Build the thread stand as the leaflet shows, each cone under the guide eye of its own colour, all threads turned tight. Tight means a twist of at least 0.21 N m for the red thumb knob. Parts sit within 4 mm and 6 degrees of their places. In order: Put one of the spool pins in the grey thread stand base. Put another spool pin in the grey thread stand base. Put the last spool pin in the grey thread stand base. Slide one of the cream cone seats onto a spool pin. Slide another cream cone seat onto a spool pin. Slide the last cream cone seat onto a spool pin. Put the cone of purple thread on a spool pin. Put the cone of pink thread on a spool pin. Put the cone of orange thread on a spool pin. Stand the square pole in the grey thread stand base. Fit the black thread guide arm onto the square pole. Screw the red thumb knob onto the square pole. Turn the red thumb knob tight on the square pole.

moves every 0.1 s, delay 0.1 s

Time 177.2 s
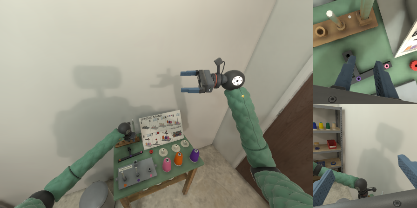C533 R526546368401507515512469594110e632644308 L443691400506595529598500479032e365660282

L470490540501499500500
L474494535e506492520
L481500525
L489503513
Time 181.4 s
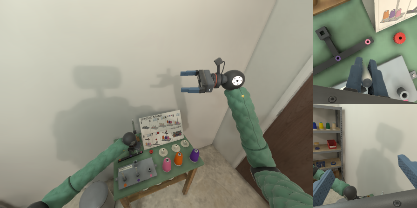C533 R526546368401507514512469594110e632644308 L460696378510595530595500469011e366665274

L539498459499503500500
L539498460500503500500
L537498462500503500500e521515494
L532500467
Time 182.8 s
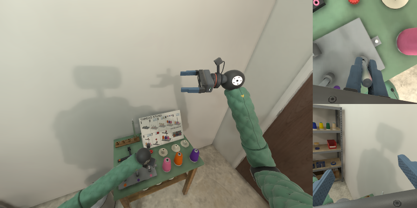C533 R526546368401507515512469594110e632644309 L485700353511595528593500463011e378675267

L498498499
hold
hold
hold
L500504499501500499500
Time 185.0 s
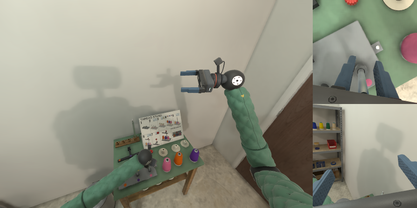C533 R526546368401507515512469594110e632644309 L488708358512595529593500464032e381676269

L539495538500504500500e535494546
L542496535501504499506e531487550
L544497535501504499500e536487548
L544497534501504500504e536484548
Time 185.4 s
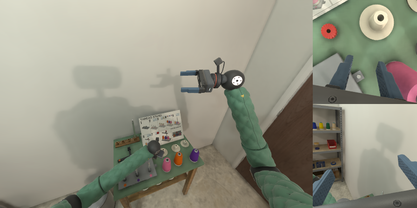C533 R526546368401507515512469594110e631644308 L503707373513595529591500459041e394674286

L545497532500504500500e535481549
L545496532501504499503e539482543
L547498531500504499500e545485536
L548498529500504500504e547482535
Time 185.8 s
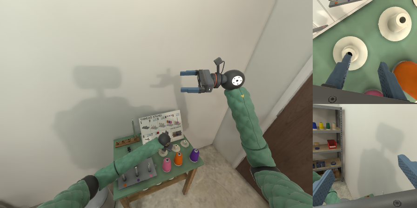C533 R526546368401507515512469594110e631644308 L521707387515595528589500454048e408667304

L548497528501504500500
L551496527501505499504e547476535
L551497525501505499500e546471535
L548497524501504499504
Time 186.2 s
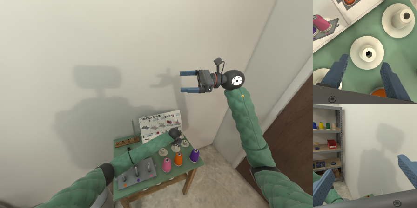C533 R526546368401507515512469594110e631644308 L542707400516595527586500449056e426660317

L548497523500504499500
L541498519500504500500
L529497515
L517498510
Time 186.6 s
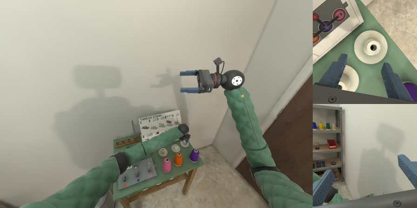C533 R525546367401507515512469594110e631644308 L561706409518595526583500444060e444651326

L505498504
hold
hold
hold
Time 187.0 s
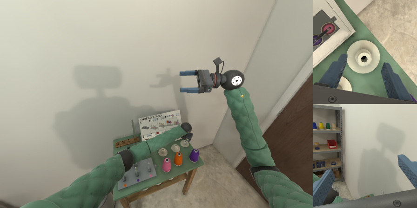C533 R525546367401507515512469594110e630644308 L565706412518595526582500443060e449648327

L501507500
L502516501
L502524501500501500500
L501526502e513493505
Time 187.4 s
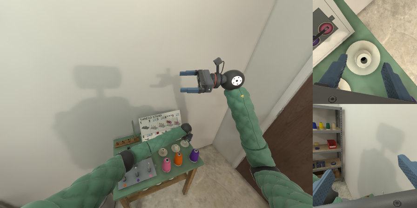C533 R525546367401507515512469594110e631644308 L566710413518595526582500443060e451649327

L501523501e512491506
L499517501
L500509499
hold
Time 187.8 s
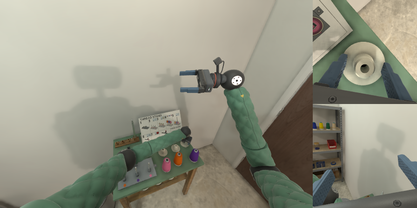C533 R525546367401507515512469594110e630643308 L567720413518595526582500442060e453647328

hold
L499498499500500500460
L499498499500500500460
L499498499500500500460
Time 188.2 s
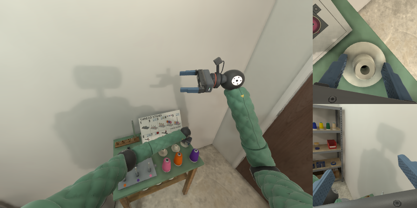C533 R525546367401507515512469594110e630643308 L567721414518595526582500442057e454648328

L499498499501500500463
hold
hold
L498489498
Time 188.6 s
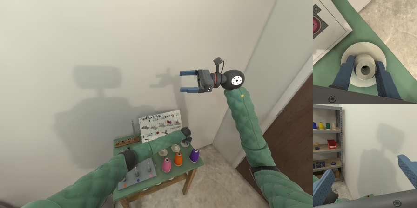C533 R525546367401507515512469594110e630643308 L567721414518595527582500442036e453648327

L497478497
L491465494500499499500
L483459488499497499500
L470463480499496500500
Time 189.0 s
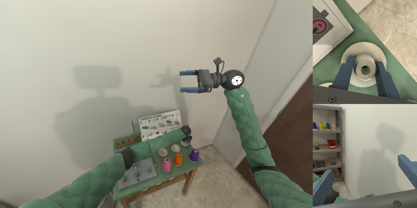C533 R525546367401507514512469594110e630643308 L566713412519594527582500443036e449647329

L462471473500495500500
L455478468500494500500
L454481467500494500500
L453483467499494501500e457511485
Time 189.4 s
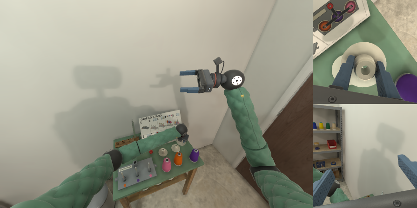C533 R525546367401507514512469594110e631643308 L552701403517594529586500449036e430649328

L454484467499494501500
L455484468499494500500
L454484468499494500500
L452485467500493500500
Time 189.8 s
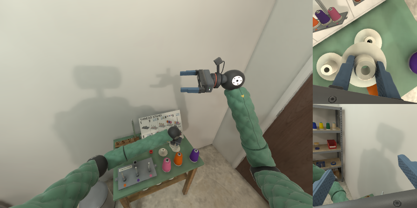C533 R526546368401507515512469594110e631644308 L534694390515594530590500456036e411653321

L452487467500493500500
L451488467499493500500
L452488468499493501500
L452491468500493501500
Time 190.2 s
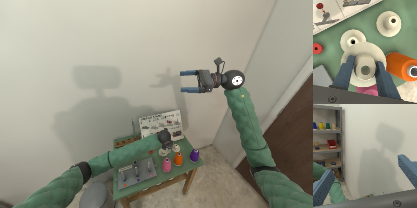C533 R526546368401507514512469594110e631644308 L515688377512594531594499465036e393655312

L452492468500493500500
L451493468499493500500
L450493468499493500500
L451495468500493500500
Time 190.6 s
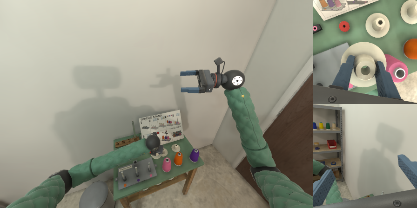C533 R526546368401507515512469594110e631644308 L495685364509594532597500474036e375655301

L450496468500493500500
L450496469500493501500
L453496471500493501500
L461498475500494500500
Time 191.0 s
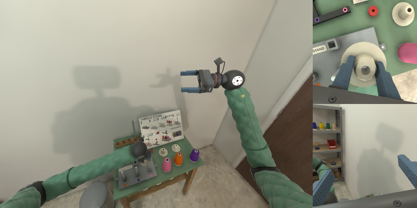C533 R526546368401507515512469594110e632644308 L475683352506594532599500484036e357651287

L470502481500496500500
L483510489
L493515495500499500500
L499512498
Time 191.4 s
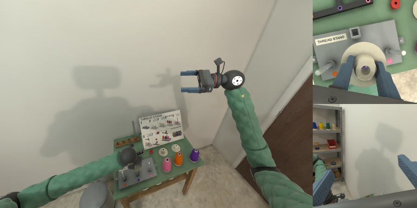C533 R526546368401507515512469594110e632644309 L463685344503594533600500490036e346647277

hold
hold
hold
L500504499499500500500
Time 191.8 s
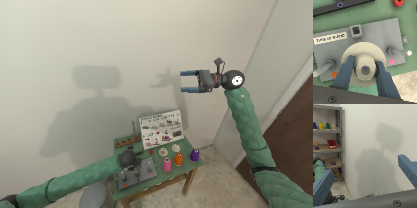C533 R526546368401507515512469594110e632644308 L462688344503594533600500491036e346648275

L500509499
L500514500
L500518500
L500527499
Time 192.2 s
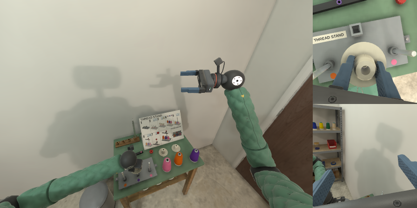C533 R526546368401507515512469594110e632644309 L463693344503595532600500491036e347649274

L500534498
L500536498
L500533499e505506497
L499525499
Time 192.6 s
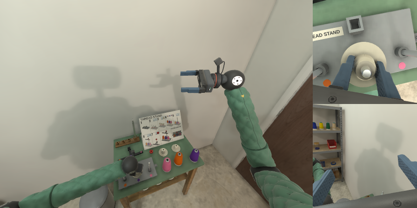C533 R526546368401507515512469594110e632644309 L463707344503595532600500491036e348652271

L500516500
L500508499
hold
hold
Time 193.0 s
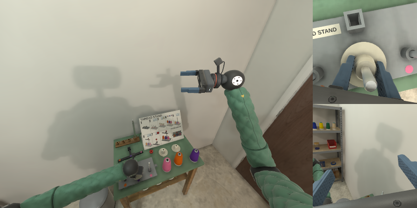C533 R526546368401507515512469594110e632644309 L463713344503595532600500491036e349653270

hold
hold
L500500498500500501518
hold
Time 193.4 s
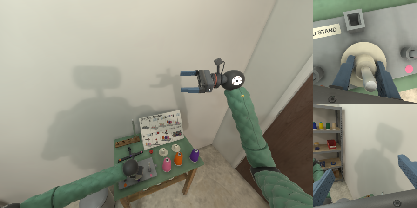C533 R526546368401507515512469594110e632644309 L463713344503595532600500491036e349653270

hold
hold
L500494500
L500486501
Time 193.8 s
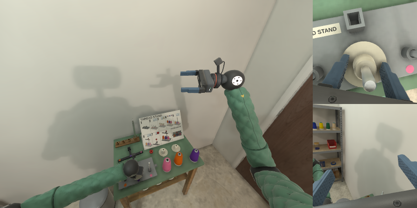C533 R526546368401507515512469594110e632644308 L463713344502595532600500491054e349654270

L501476506
L504469513500502500500
L508472524499504500500
L511486535499506500500
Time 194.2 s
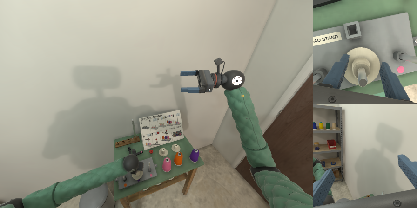C533 R526546368401507515512469594110e632644309 L464703348503595532599500489054e349652273

L515499542499507500503
L519508545500508500500
L525510542500508500500
L532508538499508500500e534503537
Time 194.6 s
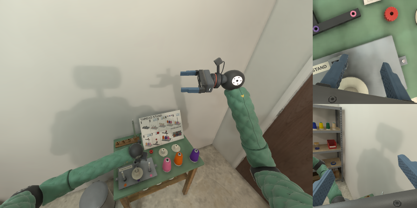C533 R526546368401507515512469594110e632644308 L471704365506595530598500479057e356652285

L540503533499509500500
L545500525500509500500
L550498517500508500500
L551495512500507500503
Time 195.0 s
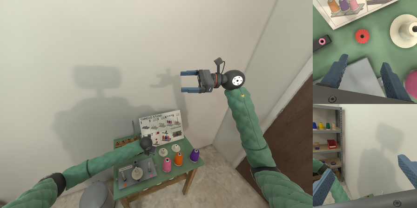C533 R526546368401507515512469594110e632644308 L488706378509596527594500467057e371654298

L549495513500507500500
L545498517500506500500
L535500520500503500500
L523501517
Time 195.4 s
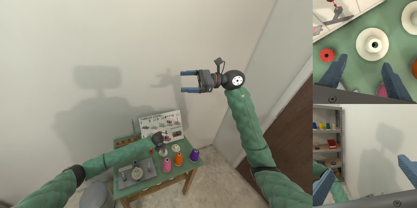C533 R526546368401507515512469594110e631644308 L507705385511596526591501458060e388655310

L512501512
hold
hold
hold
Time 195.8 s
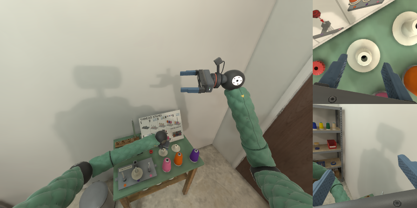C533 R526546368401507515512469594110e631644308 L512706389511596526591501458060e395655313

L499498499500501500500
hold
hold
L500508500
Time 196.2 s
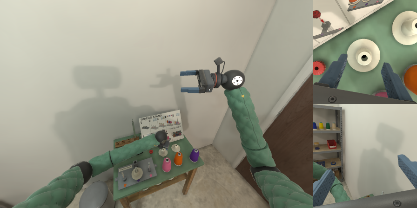C533 R526546368401507515512469594110e631644308 L512706389512596526591501458060e395655314

L501518502
L501526502500500499500
L501526502
L500524502
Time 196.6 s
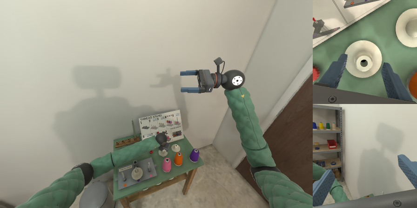C533 R526546368401507515512469594110e631644308 L513714390512596525591500458060e397657313

L500518501
L499510499
hold
hold
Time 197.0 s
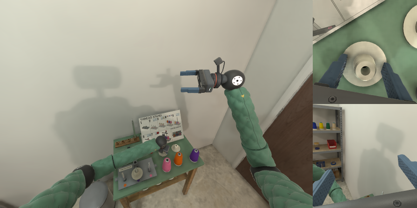C533 R526546368401507515512469594110e631644308 L513721391512596526591500458060e398659311

L499498499500500500460
L499498499500500500460
L500498500500500500460
hold
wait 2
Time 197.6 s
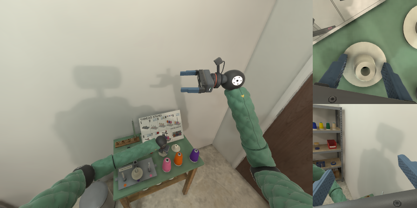C533 R526546368401507515512469594110e631644308 L513721391512596526591500458057e399659311

L499498498500500500460
L499498498500500500490
L499499499500500500490
L499499499501500500490
hold
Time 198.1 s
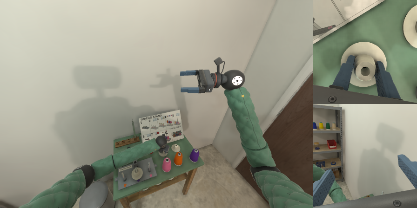C533 R526546368401507515512469594110e631644308 L513721391512596525591500458035e399659311

hold
hold
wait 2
L499489499
L497478498
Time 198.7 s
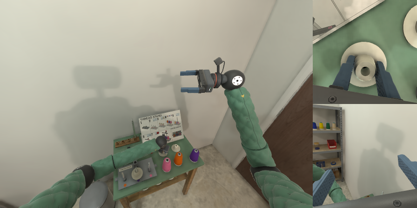C533 R526546368401507515512469594110e631644308 L513721391512596526591500458035e398659311

L491464494500499499500
L483456488499498500500
L472458481500496500500
L463465474500495500500
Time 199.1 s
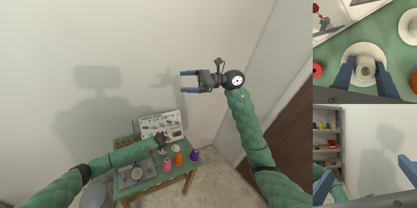C533 R526546368401507515512469594110e631644308 L509709388512596526591500459035e393656311

L456472470500494500500
L456476469499494500500
L455477468499494500500
L455478468500494500500
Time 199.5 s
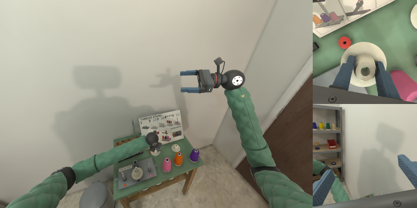C533 R526546368401507514512469594110e632644308 L494696378510596527594500466035e376653304

L454479467500494500500
L455481467500493500500
L455483467500493500500
L453486464499492501500
